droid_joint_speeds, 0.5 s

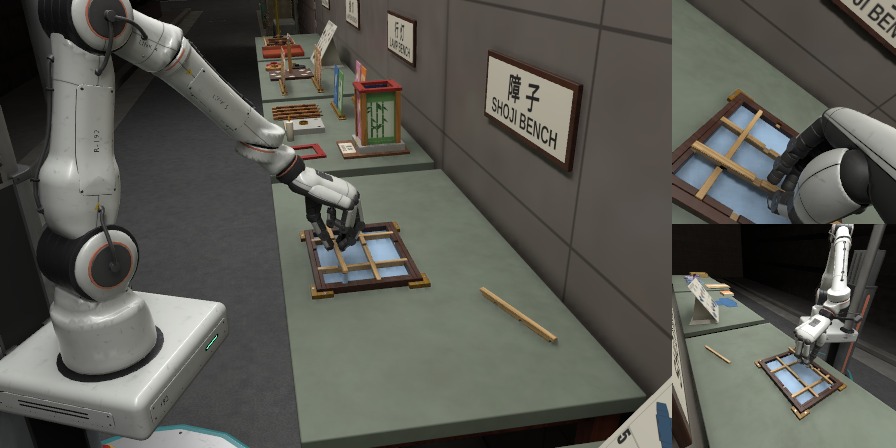R joints -70 7 129 -73 34 91, 318 455 50, 3 4 -100, 91 41 4, 5, tips 20 51 177, 34 77 178, 9 78 178, -14 60 80, -31 59 72. Torso joints 322. Camera 680 -669 634, -28 87 -42, 96 29 -4

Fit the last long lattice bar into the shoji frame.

[0.03, 0.02, 0.02, -0.03, -0.08, 0.14, 1.00, 0.000, 0.000, 0.000, 0.000, 0.000, 0.000, 0.000, 0.000, 0.000, 0.000, 0.000, 0.000, 0.000, 0.000, 0.000, 0.000]
